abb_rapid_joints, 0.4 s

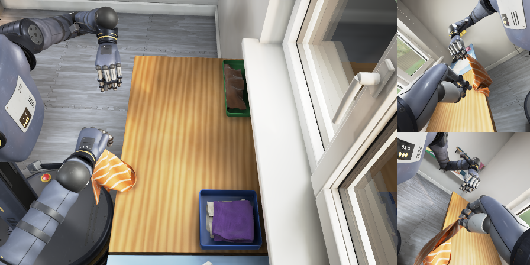R joints 82 73 -76 138 123 -40 -35, 327 -89 978, 3 41 -91, 5 91 41, 0, tips 17 49 124, 21 61 125, 4 49 125, -12 52 120, -28 52 109. L joints 21 59 -3 138 112 -70 -27, 325 140 978, 4 -41 -91, -10 91 -41, 0, tips 14 -54 119, 26 -50 126, 4 -40 121, -13 -51 122, -27 -53 109. Torso joints 591. Base. Camera 577 -668 1846, 4 59 -80, 100 0 5
T_ROB_R: MoveAbsJ [82.2,73.4,-76.3,138.5,123.0,-40.4,-34.5], vmax, fine, tool0;
T_ROB_R: g_MoveTo 0.0;
T_ROB_R: Set_thumb [17.2,48.8,123.5];
T_ROB_R: Set_index [20.8,61.0,125.3];
T_ROB_R: Set_middle [3.9,49.4,125.4];
T_ROB_R: Set_ring [-12.0,51.6,120.3];
T_ROB_R: Set_little [-28.1,52.2,108.8];
T_ROB_L: MoveAbsJ [20.7,58.7,-2.7,138.1,112.5,-70.0,-26.6], vmax, fine, tool0;
T_ROB_L: g_MoveTo 0.0;
T_ROB_L: Set_thumb [14.5,-53.7,119.0];
T_ROB_L: Set_index [26.3,-49.5,125.5];
T_ROB_L: Set_middle [4.4,-40.1,121.4];
T_ROB_L: Set_ring [-12.5,-51.2,121.9];
T_ROB_L: Set_little [-27.2,-53.0,109.2];
Set_torso [591.0];
Set_base [0.0,0.0,0.0];

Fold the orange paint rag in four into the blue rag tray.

T_ROB_R: Set_thumb [16.9,63.4,116.9];
T_ROB_R: Set_index [20.2,52.2,122.3];
T_ROB_R: Set_middle [4.9,44.1,123.0];
T_ROB_R: Set_ring [-12.1,51.7,120.3];
T_ROB_R: Set_little [-28.0,52.1,108.8];
T_ROB_L: Set_thumb [8.6,-44.4,121.8];
T_ROB_L: Set_index [27.1,-51.5,126.2];
T_ROB_L: Set_middle [1.2,-49.8,126.6];
